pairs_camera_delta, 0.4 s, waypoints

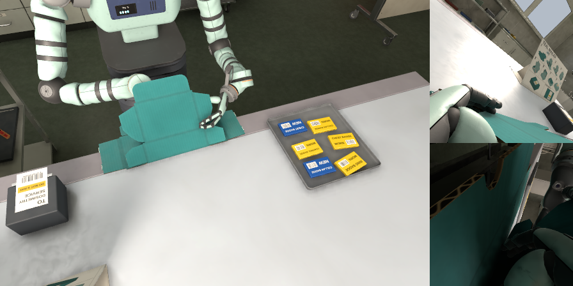R -133 -22 940, 10 99 -6, 99 -10 5, 81, tips 13 -12 103, 19 88 104, 3 90 105. L -53 -102 931, -97 22 -12, -25 -89 39, 81, tips 13 11 103, 18 -87 105, 3 -89 105. Base. Camera 1541, 3 -59 -81

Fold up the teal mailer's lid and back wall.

R: position x=-1 y=+6 z=+6 rotation rx=+0.5 ry=-0.3 rz=+1.0 grip=-8 thumb thumb_x=+15 thumb_y=+6 thumb_z=+1 index index_x=+5 index_y=-15 index_z=+3 middle middle_x=+0 middle_y=+0 middle_z=+0 | L: position x=+3 y=+4 z=-9 rotation rx=+0.9 ry=+0.0 rz=+0.4 thumb thumb_x=+0 thumb_y=+0 thumb_z=+0 index index_x=+0 index_y=-1 index_z=+0 middle middle_x=-4 middle_y=+5 middle_z=+1 | base forward=+0 left=+0 turn_left=+0.0
